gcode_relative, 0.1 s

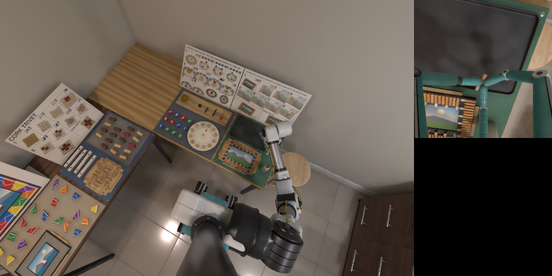R 537 -182 8, 0 0 -100, -42 -91 0, 3, tips 0 -10 166, 5 4 168, -5 4 167. Camera 28 15 1178, 33 15 -93, 39 -92 0

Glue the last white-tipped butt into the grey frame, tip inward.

G91 G1 X-4.3 Y2.3 Z4.0 A-0.5 B-0.2 C4.5 S0.0
